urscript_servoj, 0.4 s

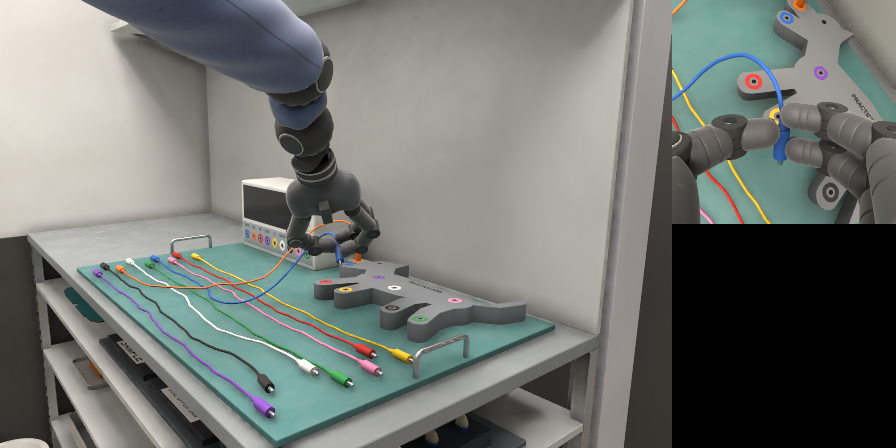R joints 75 16 -99 88 -37 -6 146, 792 257 1016, 13 63 -76, 98 5 21, 2, tips 0 -15 159, 15 7 161, -15 12 161. Torso joints 934. Base. Camera 853 -630 1230, -7 98 -19, 100 7 0
servoj([1.3163, 0.2836, -1.7207, 1.5326, -0.6411, -0.1050, 2.5537])
rq_move(252)
set_thumb([0.000, -0.015, 0.159])
set_index([0.015, 0.007, 0.161])
set_middle([-0.015, 0.012, 0.161])
set_torso([0.934])
set_base([0.000, 0.000, 0.0000])

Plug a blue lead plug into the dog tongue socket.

servoj([1.0381, 0.2174, -1.6215, 1.4900, -0.1254, -0.2520, 2.4970])
rq_move(255)
set_thumb([0.000, 0.005, 0.146])
set_index([0.015, -0.009, 0.150])
set_middle([-0.015, -0.006, 0.150])
set_base([0.000, 0.000, -0.0005])
